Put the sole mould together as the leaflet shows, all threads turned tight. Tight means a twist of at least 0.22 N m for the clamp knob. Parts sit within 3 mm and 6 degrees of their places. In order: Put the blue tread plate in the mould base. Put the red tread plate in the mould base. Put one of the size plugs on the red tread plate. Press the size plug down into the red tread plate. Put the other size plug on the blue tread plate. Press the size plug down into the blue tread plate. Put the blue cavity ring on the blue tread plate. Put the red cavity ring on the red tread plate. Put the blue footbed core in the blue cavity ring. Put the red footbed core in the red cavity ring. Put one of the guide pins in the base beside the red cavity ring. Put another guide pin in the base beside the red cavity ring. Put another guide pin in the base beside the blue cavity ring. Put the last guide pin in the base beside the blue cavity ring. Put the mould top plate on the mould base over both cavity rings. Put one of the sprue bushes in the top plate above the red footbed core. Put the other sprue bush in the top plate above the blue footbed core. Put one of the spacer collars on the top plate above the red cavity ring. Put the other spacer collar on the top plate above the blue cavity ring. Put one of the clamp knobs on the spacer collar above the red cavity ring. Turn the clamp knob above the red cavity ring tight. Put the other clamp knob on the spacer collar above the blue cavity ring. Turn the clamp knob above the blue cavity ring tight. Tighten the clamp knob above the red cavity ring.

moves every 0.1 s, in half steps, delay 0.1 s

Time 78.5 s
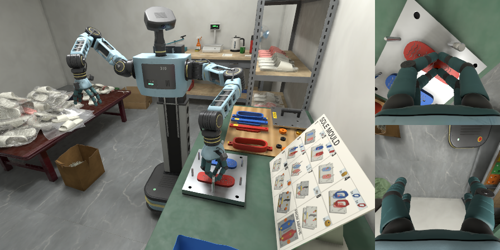C528 R358600511500600500597500477111t519434631i519566631m481566631r481434631e353523584 L521633396508598481407500464000t519509630i519494630m481493630r481507630e550564473

L501480503m500487501
L501484503
Lt500502500i500497500m500497500r500503500
hold
Lt500499500
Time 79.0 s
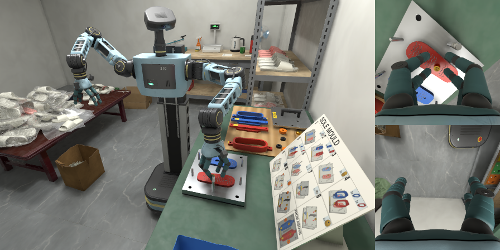C528 R358599511500600500597500477111t519434631i519566631m481566631r481434631e353523584 L521630395508598481407500464027t519522631i519479631m481479631r481521631e551563474

Li500501500
hold
Lt500499500
Li500501500m500501500r500499500
L501498503
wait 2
L501504503t500495500i500505500m500505500r500495500
L500510500
Lt500495500i500505500r500495500
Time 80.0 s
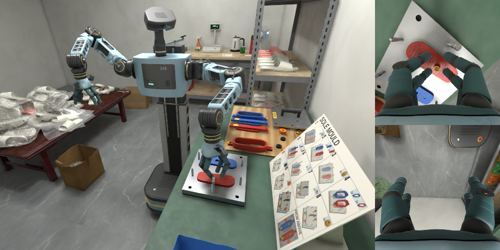C528 R358599511500600500597500477111t519434631i519566631m481566631r481434631e353523584 L521630395508598481407500464020t519518631i519482631m481482631r481518631e551563474

Lt500495500i500505500m500505500r500495500
Lt500495500i500505500m500505500r500495500
Lt500495500i500505500r500495500
Lt500495500i500505500m500505500r500495500
Lt500495500i500505500m500505500r500495500
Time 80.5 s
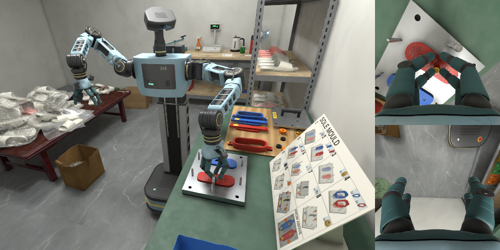C528 R358599511500600500597500477111t519434631i519566631m481566631r481434631e353523584 L521631395508598481407500464005t519510631i519489631m481489631r481511631e550563473

Lt500495500i500505500r500495500
Lt500496500i500505500m500505500r500495500
Lt500497499i500504499m500503499r500496499
Lt500496498i500507497m500506498r500494497
Lt500495498i500507497r500494497
hold
L501502503m500506498
L501506503
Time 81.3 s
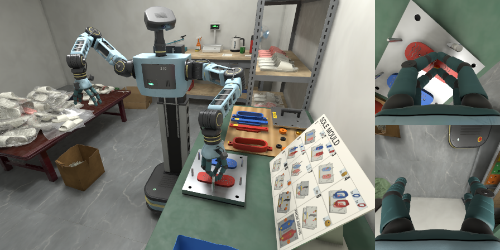C528 R358599511500600500597500477111t519434631i519566631m481566631r481434631e353523584 L521631395508598481407500464000t519505631i519493632m481493631r481506631e550563473

L501510503
L501510503t500496498i500506497m500505498
L501512503t500497498
L499514502
L499518502m500504498
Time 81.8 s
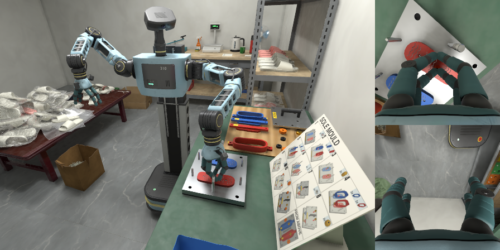C528 R358599511500600500597500477111t519434631i519566631m481566631r481434631e353523584 L521632395508598481407500464000t519506631i519493631m481494631r481506631e550564473

L499522502i500505498r500495498
L500524500
L502528501m500504499
L502528501t500497499r500496498
L503502499m500504499
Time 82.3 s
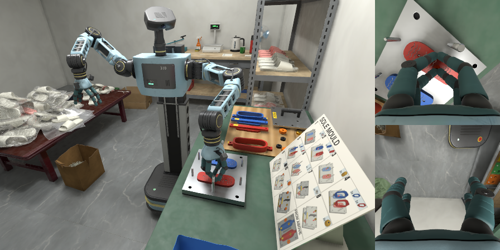C528 R358600511500600500597500477111t519434631i519566631m481566631r481434631e353523584 L521633395507598481407500464000t519506631i519493631m481493630r481506631e550564473

Li500504498
Lr500496499
hold
L502502501t500498498m500503499
Lr500496498
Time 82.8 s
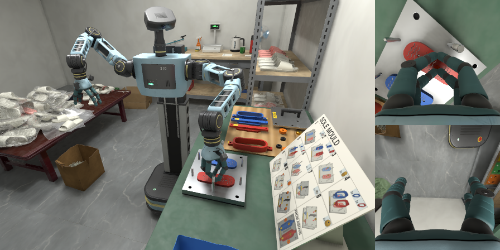C528 R358600511500600500597500477111t519434631i519566631m481566631r481434631e353523584 L521633395508598482407500464000t519506631i519493631m481494630r481506631e550564473

hold
L501496503t500500499i500501499m500500499r500499499
L501488503t500508501i500493500m500492501r500507500
L501482503t500514501i500486500m500486501r500514500
L501478503t500514501i500486501m500486502r500514501
L501482503t500508500i500490500m500491501
